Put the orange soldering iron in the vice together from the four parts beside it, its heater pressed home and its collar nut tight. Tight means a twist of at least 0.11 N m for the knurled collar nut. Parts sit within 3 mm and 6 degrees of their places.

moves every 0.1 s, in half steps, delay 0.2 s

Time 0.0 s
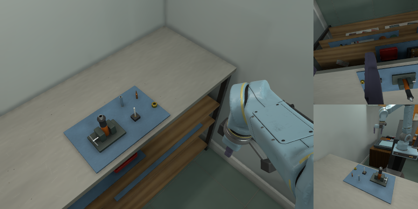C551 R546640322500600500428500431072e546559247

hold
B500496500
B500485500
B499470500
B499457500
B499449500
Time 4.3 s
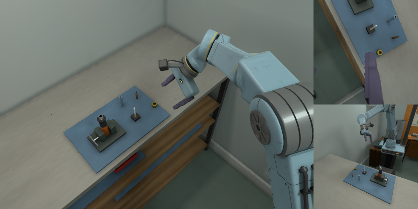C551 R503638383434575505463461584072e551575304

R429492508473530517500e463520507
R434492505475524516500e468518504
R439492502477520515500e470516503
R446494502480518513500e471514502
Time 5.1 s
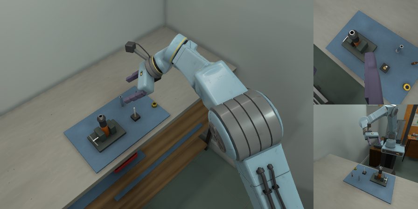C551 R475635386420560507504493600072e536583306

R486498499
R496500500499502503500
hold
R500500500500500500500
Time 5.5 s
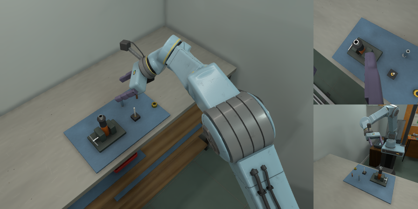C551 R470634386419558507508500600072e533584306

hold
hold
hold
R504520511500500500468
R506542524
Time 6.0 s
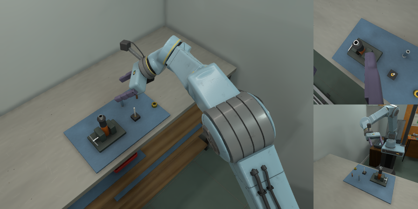C551 R470634386418557507509500600072e533584306

R511562535
R513572541
R513580541
R512584537500502500500
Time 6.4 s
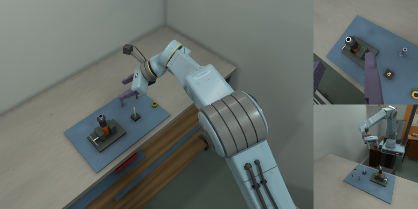C551 R472643390419558507509500600052e532589311

R511586535
R510586531
R510588526e491556537
R508582523
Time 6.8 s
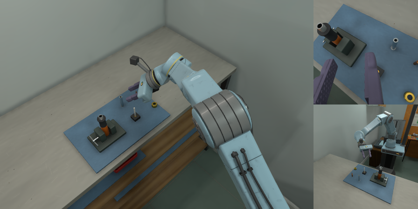C551 R474661399419558508509500600040e531600321

R505564518
R505544513
R501524506
hold
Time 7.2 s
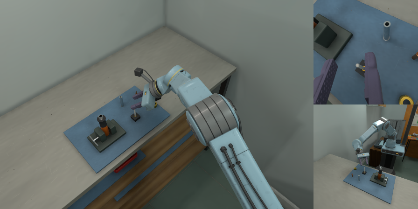C551 R476678404419558508509500600040e530611329

hold
hold
R498520492
R493540483
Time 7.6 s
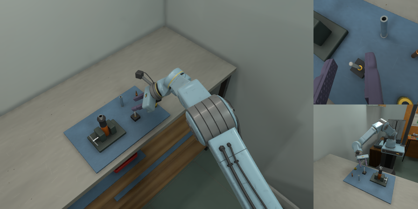C551 R476681405419558508509500600040e530613330

R489548481
R491544480500502500479
R496532484
R497520490500500500500
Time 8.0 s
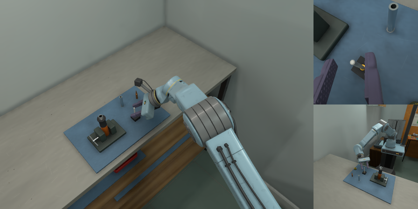C551 R475690401419558508510500600040e529615330

R500510496
hold
hold
hold
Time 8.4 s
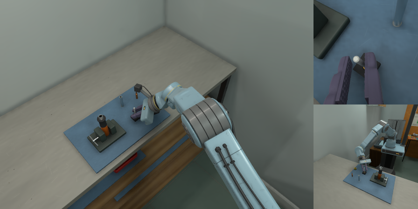C551 R474693399419558508510500600019e528616331

hold
hold
R500500500500500500481
hold
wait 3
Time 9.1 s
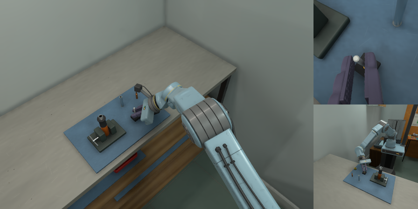C551 R474693400419558508510500600010e528616331

hold
R498486501
R498460501
R495432496
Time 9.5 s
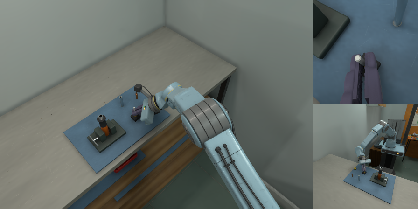C551 R474693399419558508510500600004e528616331

R488414486
R473412472
R458416457
R450426448
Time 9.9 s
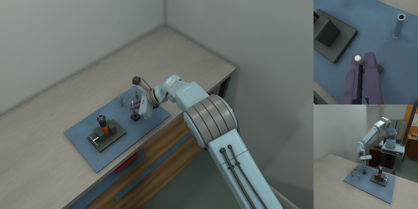C551 R473680398419557508510500599004e529608326

R449428446500502500500e479450438
R458440453
R467456466
R482474480
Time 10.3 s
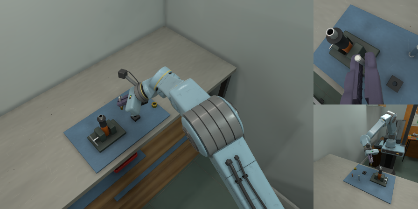C551 R463663387419557509511500599004e525596314

hold
hold
hold
hold
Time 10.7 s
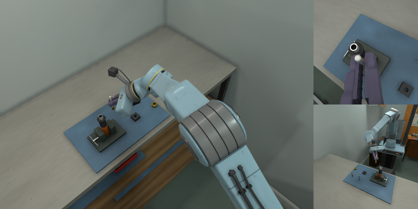C551 R458656382419557509511500599004e524592308

hold
R482500492
R463502484
R453502478
R457502480
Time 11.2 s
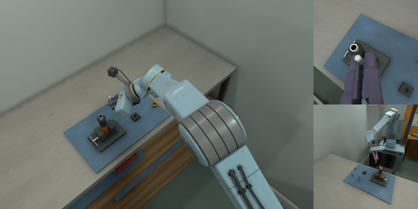C551 R457656382419557509511500599004e523592308

R469506485
R482510492
R492512498
R497512499
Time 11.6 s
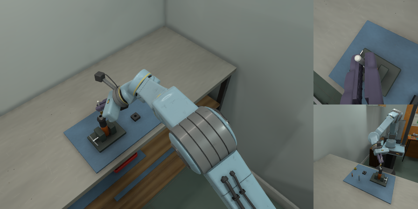C551 R448657378419557509511500599004e519594306

R500514500
R502512499
hold
R501504502
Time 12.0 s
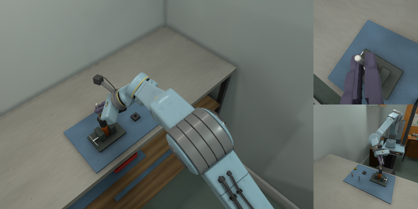C551 R447660377419557509511500599004e518595306

hold
hold
R500508500
R500512500
R500516500
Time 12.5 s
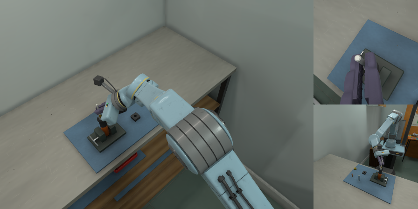C551 R447661377418557509511500599004e518595306

R501514502
R501518502
R500520500
R500520500
